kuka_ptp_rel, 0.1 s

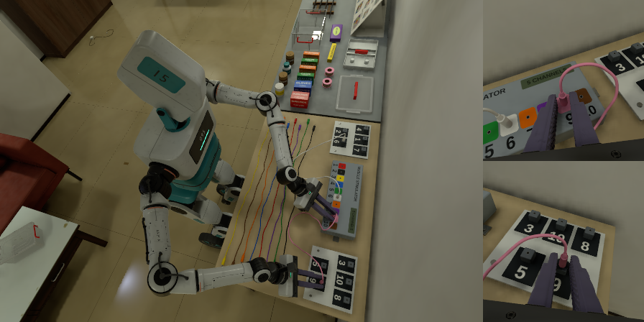R joints 90 63 -111 91 -123 25 42, 658 -363 52, 75 13 -65, 18 -98 0, 20. L joints 91 -4 -111 66 -134 49 80, 674 -111 72, 74 -22 -64, -28 -96 1, 20. Torso joints 309. Base. Camera 594 -500 1129, -28 45 -85, 95 28 -17

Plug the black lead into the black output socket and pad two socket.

R: PTP_REL {A1 0.99, A2 0.98, A3 -0.24, A4 1.32, A5 1.24, A6 0.83, A7 -1.65}
L: PTP_REL {A1 0.96, A2 0.76, A3 0.09, A4 2.13, A5 0.44, A6 1.00, A7 -0.29}
